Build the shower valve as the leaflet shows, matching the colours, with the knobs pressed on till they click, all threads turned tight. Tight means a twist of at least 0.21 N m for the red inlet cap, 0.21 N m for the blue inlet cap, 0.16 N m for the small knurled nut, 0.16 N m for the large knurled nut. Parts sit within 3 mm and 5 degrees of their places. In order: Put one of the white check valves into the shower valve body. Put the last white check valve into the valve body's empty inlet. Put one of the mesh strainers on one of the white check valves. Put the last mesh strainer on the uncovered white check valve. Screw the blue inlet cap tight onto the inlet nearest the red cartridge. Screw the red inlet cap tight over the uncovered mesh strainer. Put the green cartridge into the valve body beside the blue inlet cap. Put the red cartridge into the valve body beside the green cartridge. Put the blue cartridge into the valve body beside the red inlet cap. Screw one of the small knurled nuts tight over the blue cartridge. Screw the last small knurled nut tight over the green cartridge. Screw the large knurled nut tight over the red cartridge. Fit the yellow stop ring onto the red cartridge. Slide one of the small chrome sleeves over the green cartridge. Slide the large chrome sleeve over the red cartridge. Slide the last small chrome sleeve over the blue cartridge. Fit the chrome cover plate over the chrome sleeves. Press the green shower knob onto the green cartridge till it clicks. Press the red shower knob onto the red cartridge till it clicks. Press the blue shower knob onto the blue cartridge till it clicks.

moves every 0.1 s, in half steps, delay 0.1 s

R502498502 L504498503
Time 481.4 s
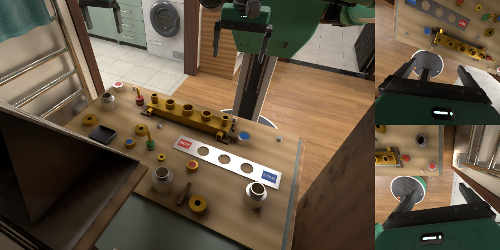C544 R425583448501600500404501527110e446522539 L536577387501600500403501526110e627534373

Re490518498
Re477548502
Re471564501
R502498502e472566499
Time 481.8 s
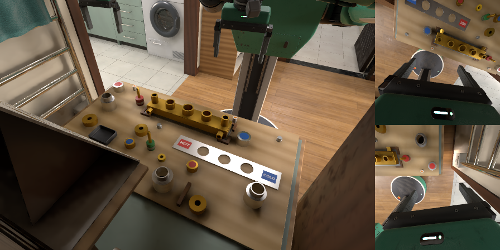C544 R425583448501600500404501527110e442530540 L536577387501600500403501526110e627534373

Re474566498 L502498500
Re477562494
R502498502e479558490
Re485542491
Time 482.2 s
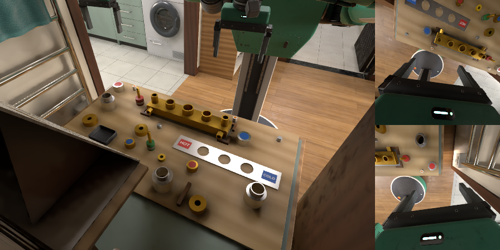C544 R425583448501600500404501527110e437543539 L536577387501600500403501526110e627534373

hold
hold
hold
R510516500500502500460 L506518503500502500460
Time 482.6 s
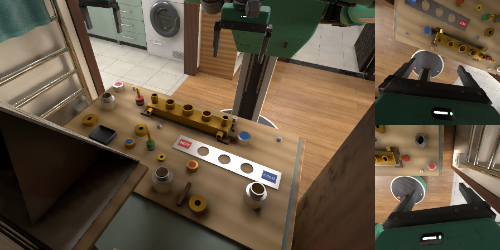C544 R425583448501600500404501527110e437545539 L536577387501600500403501526110e627534373

R519540495500506500460 L509544506500504500460
R531568487498508500460 L513576506500506500460
R540592483498508500460 L519600507500508502460
R546608482498508500467 L521616510500510502464
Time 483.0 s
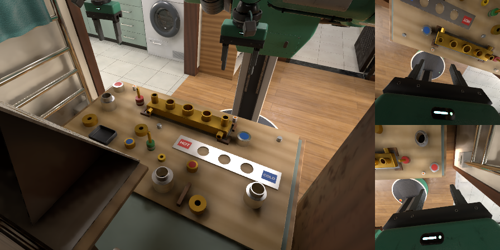C544 R431598445501600500405501532044e437545539 L538593388501600500405501531046e629543370

R548614480498508500500 L520624512500510500500
R546610482498508500500 L520620512500508500500e508560489
R544600483498508502500 L519608509500508502500e505552493
R537582486498510502500 L517590509500508502500
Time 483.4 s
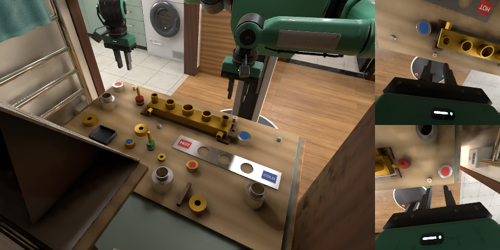C544 R441623441501600499408501538031e434550533 L542620390501600500407501537031e632556368

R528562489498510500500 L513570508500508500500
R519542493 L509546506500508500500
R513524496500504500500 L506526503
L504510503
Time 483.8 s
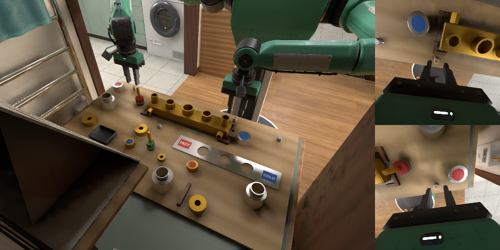C544 R445634438501600499410501543031e431555529 L544632391501600500409501542031e632562367

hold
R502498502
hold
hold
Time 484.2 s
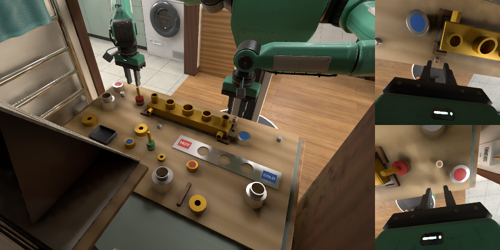C544 R445634439501600499410501544031e431555529 L544632391501600500409501542031e632563367

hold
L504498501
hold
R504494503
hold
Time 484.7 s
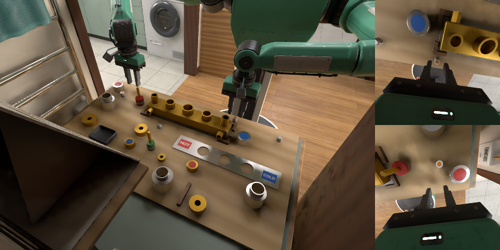C544 R446634439501600499410501544031e431555529 L544632391501600500409501542031e632563367

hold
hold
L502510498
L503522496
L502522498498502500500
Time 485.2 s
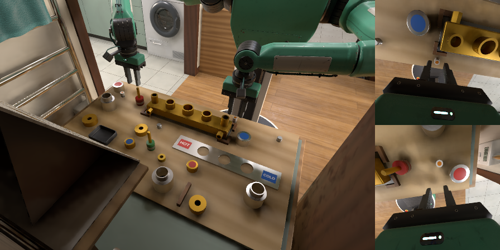C544 R446634439501600499410501544031e432555529 L544634391501600500409501542031e632564367

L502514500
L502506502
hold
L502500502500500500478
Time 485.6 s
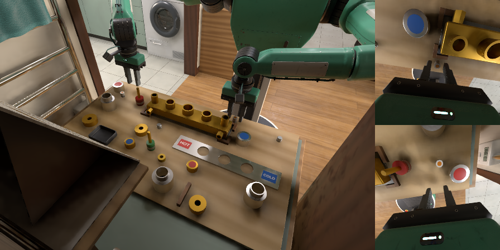C544 R446634439501600499410501544031e432555529 L544637390501600499410501543031e632565367

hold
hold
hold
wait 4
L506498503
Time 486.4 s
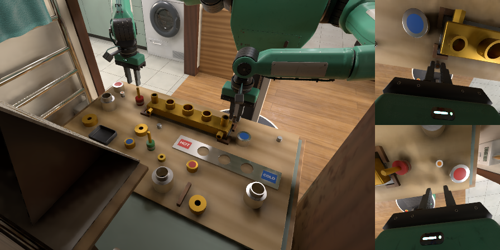C544 R446634439501600499410501544031e432555529 L544637391501600499410501543015e632565367

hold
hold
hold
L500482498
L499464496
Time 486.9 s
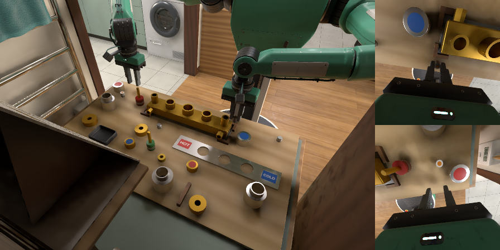C544 R446634439501600499410501544031e432555529 L544637391501600499410501543015e632564367

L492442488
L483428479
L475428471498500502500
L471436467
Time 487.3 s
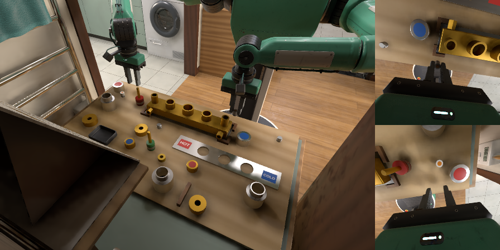C544 R446634439501600499410501544031e432555529 L541623387501600499410501543015e631557368

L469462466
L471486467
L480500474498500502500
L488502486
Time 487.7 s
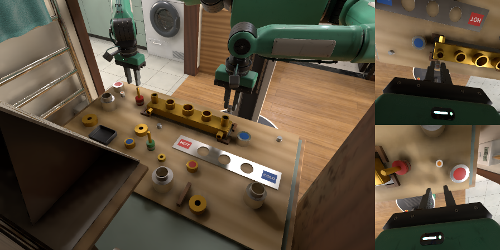C544 R446634439501600499410501544031e431555529 L534617379501600498410501543015e626556369

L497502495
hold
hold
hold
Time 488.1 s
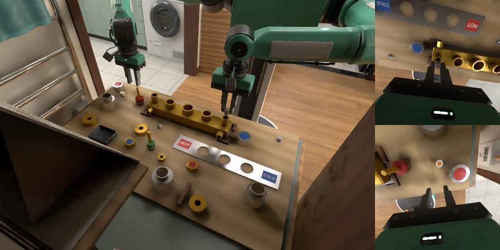C544 R446634439501600499410501544031e432555529 L533617378500600497410501543015e626556369

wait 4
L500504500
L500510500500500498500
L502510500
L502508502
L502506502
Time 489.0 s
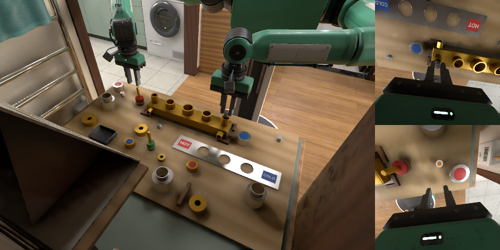C544 R446634439501600499410501544031e432555529 L533619378501600498409502542015e625557369

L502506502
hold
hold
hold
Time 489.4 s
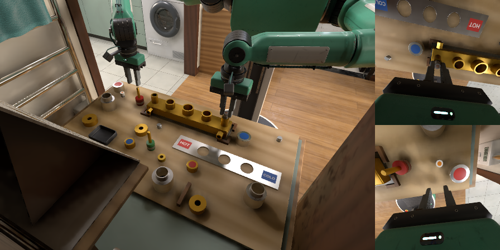C544 R446634439501600499410501544031e432555529 L533621378501600498410502543015e625558369

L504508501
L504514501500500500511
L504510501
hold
